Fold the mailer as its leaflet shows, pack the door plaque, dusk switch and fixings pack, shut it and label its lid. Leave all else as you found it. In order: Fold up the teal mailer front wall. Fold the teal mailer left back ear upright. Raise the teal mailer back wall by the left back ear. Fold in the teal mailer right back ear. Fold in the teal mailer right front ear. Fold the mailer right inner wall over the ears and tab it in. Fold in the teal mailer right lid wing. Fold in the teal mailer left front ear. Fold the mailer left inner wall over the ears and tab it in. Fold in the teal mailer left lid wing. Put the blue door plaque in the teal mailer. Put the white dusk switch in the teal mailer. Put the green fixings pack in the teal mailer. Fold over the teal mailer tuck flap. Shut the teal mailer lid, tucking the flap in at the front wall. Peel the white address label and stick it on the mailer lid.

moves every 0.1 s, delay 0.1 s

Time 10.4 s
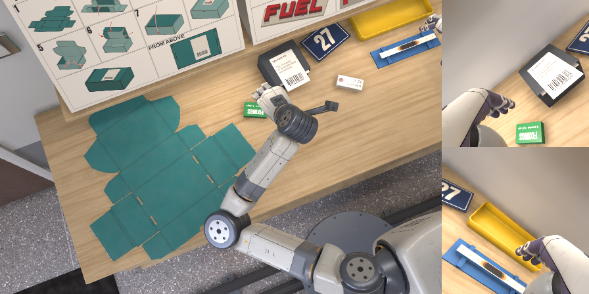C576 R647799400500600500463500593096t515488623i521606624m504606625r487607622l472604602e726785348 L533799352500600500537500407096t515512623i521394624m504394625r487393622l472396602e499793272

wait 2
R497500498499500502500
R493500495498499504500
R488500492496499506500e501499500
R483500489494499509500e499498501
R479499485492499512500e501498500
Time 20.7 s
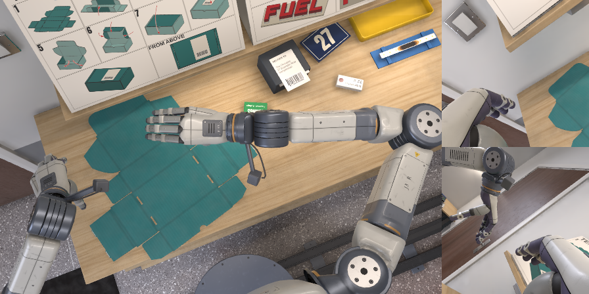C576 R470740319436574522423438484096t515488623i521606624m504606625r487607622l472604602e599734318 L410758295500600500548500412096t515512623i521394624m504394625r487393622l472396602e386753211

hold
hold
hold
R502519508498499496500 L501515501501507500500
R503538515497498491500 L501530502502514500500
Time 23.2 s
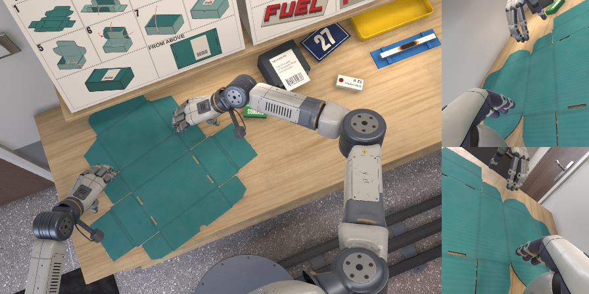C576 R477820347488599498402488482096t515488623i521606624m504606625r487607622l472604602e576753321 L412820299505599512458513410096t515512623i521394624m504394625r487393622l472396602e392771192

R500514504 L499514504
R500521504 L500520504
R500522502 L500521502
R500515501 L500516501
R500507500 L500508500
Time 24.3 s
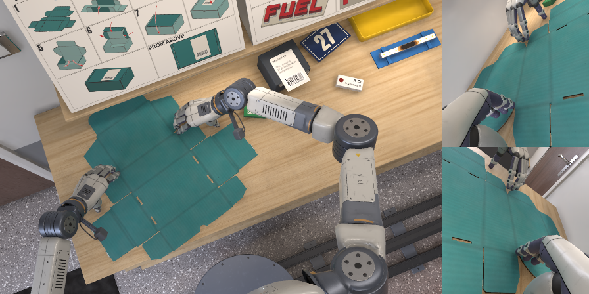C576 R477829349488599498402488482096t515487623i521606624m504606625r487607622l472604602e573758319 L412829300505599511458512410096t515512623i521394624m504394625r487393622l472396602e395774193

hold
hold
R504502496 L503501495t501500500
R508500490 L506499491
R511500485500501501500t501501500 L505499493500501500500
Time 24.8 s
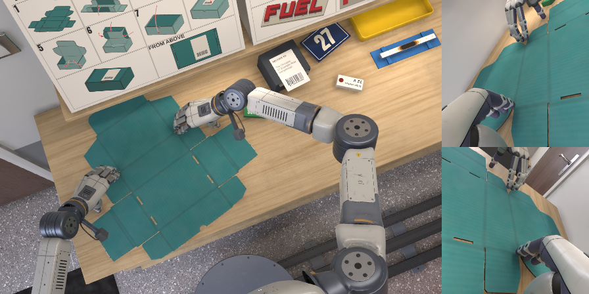C576 R478829348489599498402488482096t514488623i521606624m504606625r487607622l472604602e574758319 L412829299505599511458512410096t514512623i521394624m504394625r487393622l472396602e395774193

R512500483500503501500t502501500 L502500498500502499500
R512501483e519494498 L500500502500503499500t502500500
R511501483499503500500t502500500 L498500504500503500500
R510501483499503500500 L498500504500503500500t501500500
R510501482499503500500t503499500 L498500503500503500500
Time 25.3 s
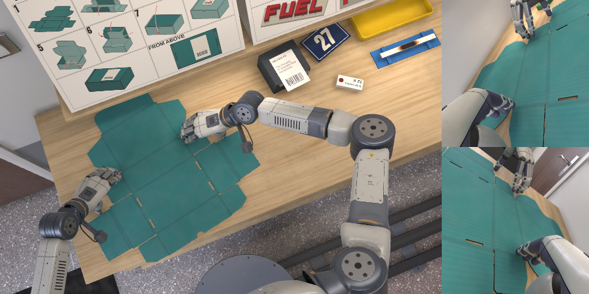C576 R483829340488599499402488486096t514489623i521606624m504606625r487607622l472604602e583755318 L413829299505599511455512412096t516512623i521394624m504394625r487393622l472396602e394774193

R510500481500503501500 L498500503t499500500
R509500482500503501500 L498500503501502500500
R505501488 L499500502500502500500
R501500496 L499500502t499499500
R498499503 L498499504
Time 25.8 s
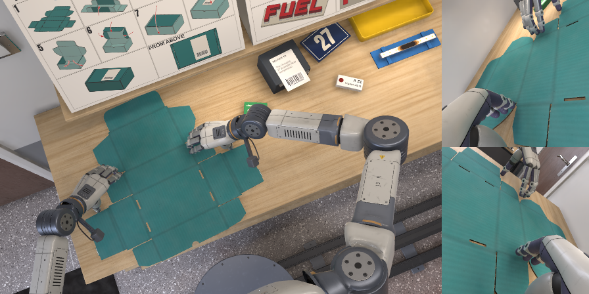C576 R487829332488599499401488490096t516488623i521606624m504606625r487607622l472604602e590754317 L412829300506599511451512414096t516513623i521394624m504394625r487393622l472396602e395774195

R497495507 L497495506
R497485506t501501500 L497484505
R499476503500500500500t499501500 L499476503
R500481500t498500500 L500481500
R501492499
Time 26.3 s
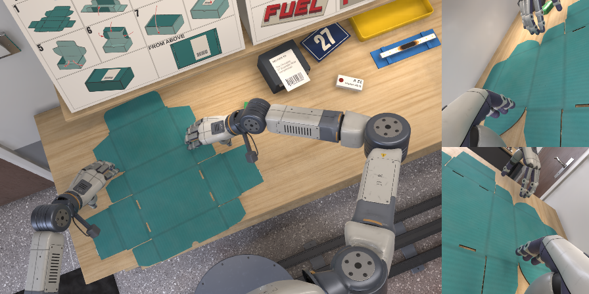C576 R486822334488599499401488490096t517488623i521606624m504606625r487607622l472604602e590752317 L411822302506599510451512414096t515512623i521394624m504394625r487393622l472396602e394772196

hold
R499500501
hold
hold
hold
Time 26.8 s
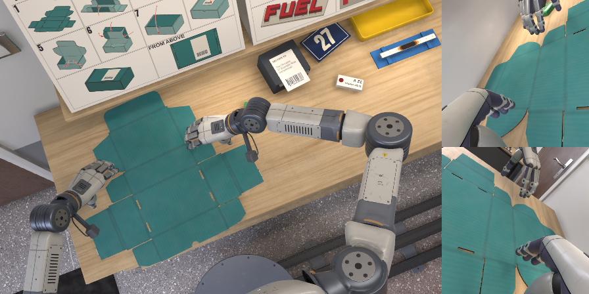C576 R486821334488599499401488490096t515488623i521606624m504606625r487607622l472604602e590751318 L411821302506599510451512414096t515512623i521394624m504394625r487393622l472396602e393772196

hold
hold
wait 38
Li499500500m500507500r500502500
Li497500500m500533494r500520501l501508504
Li496500499m501556473r501552487l503537506
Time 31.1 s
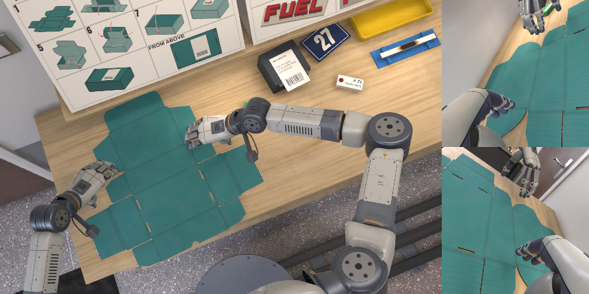C576 R486821334488599499401488490096t515488623i521606624m504606625r487607622l472604602e590751318 L411821302506599510451512414096t515512623i521394624m504395625r487394622l472396602e393772196

Li495500499m502552457r502563457l507561486
Lm502529460r502543447l506555457
Lr502515460l504527453
Lm500502491r501501486l501504471
Lm500500494r500500498l500499491
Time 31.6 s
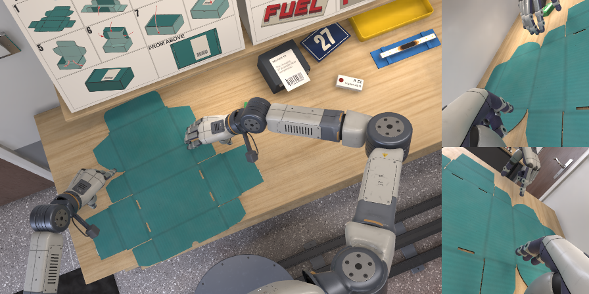C576 R486821334488599499401488490096t515488623i521606624m504606625r487607622l472604602e590751318 L411821302506599510451512414070t515512623i515398625m506456580r490460572l479462570e393772196

Lm500500496r500500497l501500497
R496500494500498499500 L506500494502498500500t500485501i500510500
R486500482501494498500e486498506 L519502482505493499500t500482498i500511500l500500499
R477499470501490497500e478499508 L531504471507488499500t500484496
R473499465501488496500e473499509 L537504466508487498500t500488489i500510489
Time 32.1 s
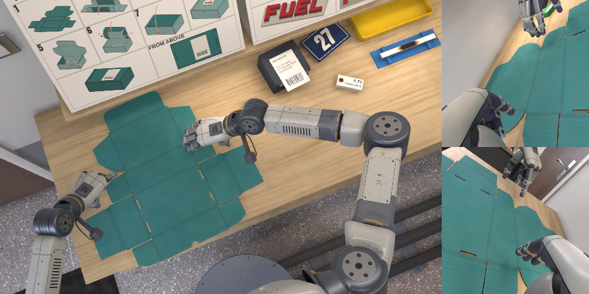C576 R484822331489599499401489487096t515488623i521606624m504606625r487607622l472604602e588750318 L414822299506599513455514412053t515500624i515407626m506456574r490460567l479461560e393772192

R473499464501488496500 L538503466509487498500t501489485i501512482
R474500465501488496500 L538503467509487498500t501489488i501511484
R474500466501488496500 L538503468509487498500t500495492i500503492
R475500466501488496500 L538504468508487498500t499497497i500504498
R477505470501490496500 L537504467508486498500t500497499i500501500
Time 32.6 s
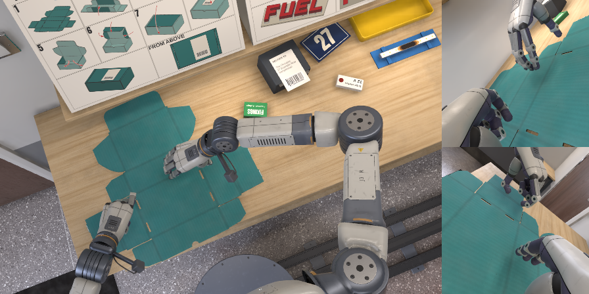C576 R471821314496600499406496467096t515488623i521606624m504606625r487607622l472604602e574751322 L433823283504596529476529407028t517482607i516423608m506456574r490460566l479461560e402779168

R484516479501493498500 L537504467508486499500t501493499i501505498m500500498r500500498l500499499
R492521489500496499500 L537505467508486499500t500498500i500502499m500500499r500500499l500499500
R498515495 L537505467508487499500t500495499i501507498m500500498r500499498l500500498
R500505499500500500500 L537506468508487499500t500503501i500499501m500500501r500500501l500500501
L534508470508488499500
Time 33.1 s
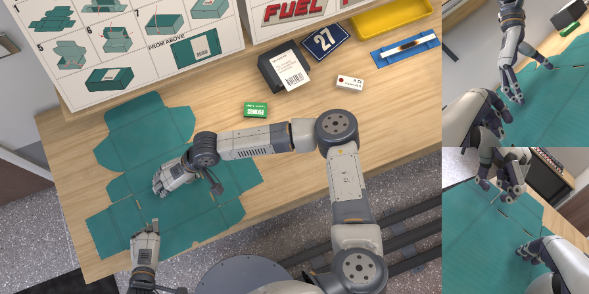C576 R464827304500600500410500456096t515488623i521606624m504606625r487607622l472604602e563756321 L452825267499590543499543410021t516478606i517427607m506456573r490460565l478460559e437790144

L527509475506490499500
L514506486t500502500
hold
L499501501
L499501501500500500500
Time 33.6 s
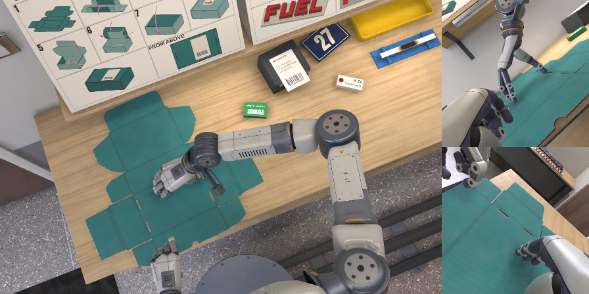C576 R465827304500600500410500457096t515488623i521606624m504606625r487607622l472604602e563756321 L462827258494587550511550414025t517480606i517425608m506456574r490460566l478461560e467785132

hold
hold
hold
hold
R499502500
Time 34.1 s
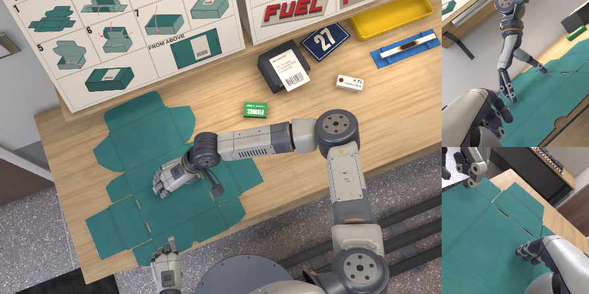C576 R465827304500600500410500457096t515488623i521606624m504606625r487607622l472604602e563756321 L462827258494587550511550414025t517481606i517425608m506456574r490460566l478461560e467786132

R500505500
R500507499
R500508500
R500508500
R501511500
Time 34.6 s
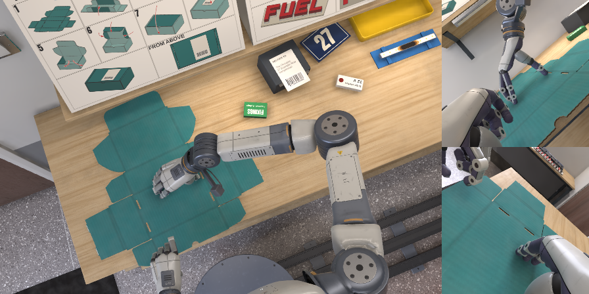C576 R464829304499600500410499457096t515488623i521606624m504606625r487607622l472604602e563757321 L462827258494587550511550414025t517481606i517425608m506456574r490460566l478461560e467786132

R501513500
R501514500
Rm499502502
L499501501
R502514501t501502501m499503502
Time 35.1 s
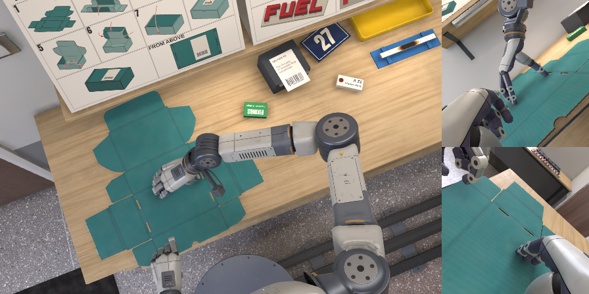C576 R464830304497600500410497457096t515486622i521606624m505604624r487607622l472604602e563758320 L462827258493586550511550414025t517481606i517425608m506456574r490460566l478461560e467785132

Rm499504502
Rt501503501
R502515500m498505502
R502516500m498505501 L497504502
R502517500t500503501 L495510503
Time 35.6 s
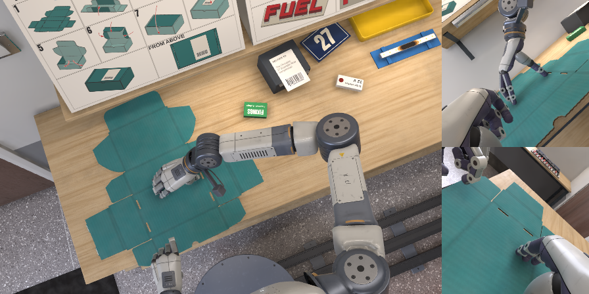C576 R464829304496600500410496457096t515487623i521606624m505605625r487607622l472604602e564758320 L462827258493586550511550414025t517481606i517425608m506456574r490460566l478461560e467785132

Rm498506501 L494515505
L495517506
L495513508
Rt501504501m498507501 L494507511
Rm497507500 L493500512
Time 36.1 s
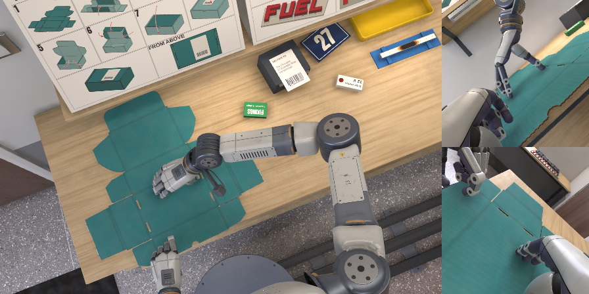C576 R464829304496600500410496457096t515487623i521606624m505605626r487607622l472604602e564758320 L461833259493586550511550414025t517481606i517425608m506456574r490460566l478461560e467788135

L494496510499500500500
Rt501504501m497507500 L495492507
Rt501505501m497508500 L497488505
L497485506503500500500
L496483510508500501500t499499499
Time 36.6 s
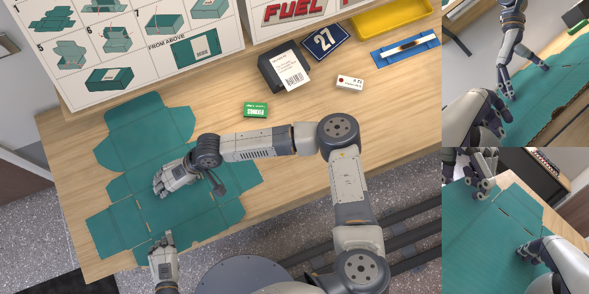C576 R464829304496600500410496457096t515487623i521606624m504605625r487607622l472604602e564758320 L459831263493587549511550414026t517482607i517425608m506456574r490460566l478461560e464790137

L494480514510500501500
L492478516509500501500t499498499
Rm498508500 L491478517t500498499
L490481519503500500500
L489485522501500499500t500497499
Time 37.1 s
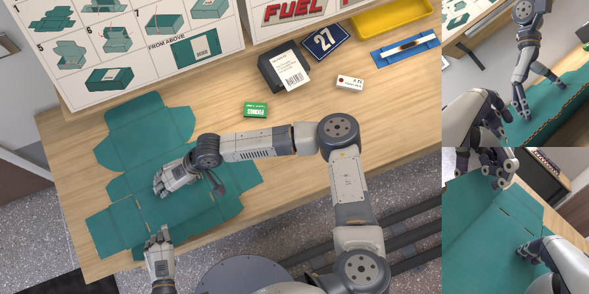C576 R464829304497600500410497457096t515488623i521606624m504606625r487607622l472604602e564758320 L457821268492580560510561421026t517482607i517425608m506456574r490460566l478461560e464791139

Rt502504501 L487488525499499499500
L486492526497498499500t500497498
L486497527496496499500
L486503527496494499500t500497498
L486507526496493499500
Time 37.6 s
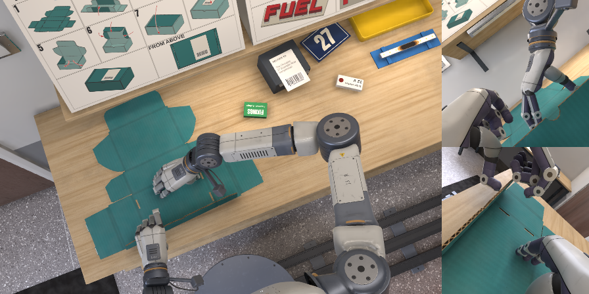C576 R464829305497600500410497457096t515489623i521606624m504606625r487607622l472604602e564758320 L452816278491581558513559420025t518481606i517425608m506456574r490460566l478461560e458798149

L486511525496492499500e505512528
L486515523495492499500t499499500e499510526
L489514517496494499500e498507519
L492508510
Rt502503500 Lt499500501
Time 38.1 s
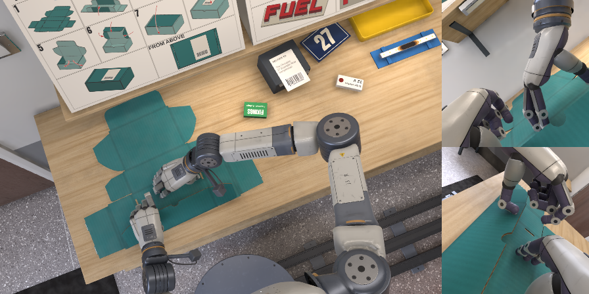C576 R464829305497600500410497457096t515489623i521606624m502607625r487607622l472604602e563758320 L447820288485585551524553419023t518479605i517425608m506456574r490460566l478460560e460803162

Rm501506499
Lt499501501
Rt502503501 Lt499501501
Rm502505500 L497506504
Rt502503501m502504501 L497509504
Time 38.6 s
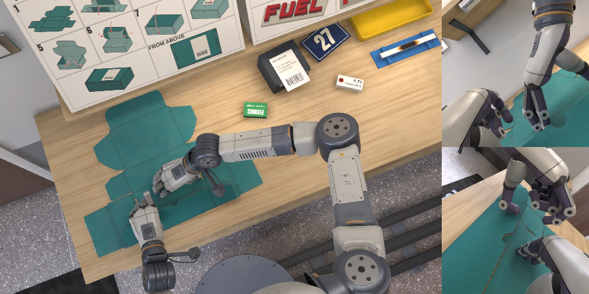C576 R464830305497600501410498457096t515489622i521606624m503608624r487607622l472604602e563757321 L447820288485585551524553419024t518480606i517425608m506456574r490460566l478460560e460803163

R501517499 L497512504t499501501
R501518499 L496514504
Rm502504501 L496515503
L496516504t500504502
L496518504t500506503
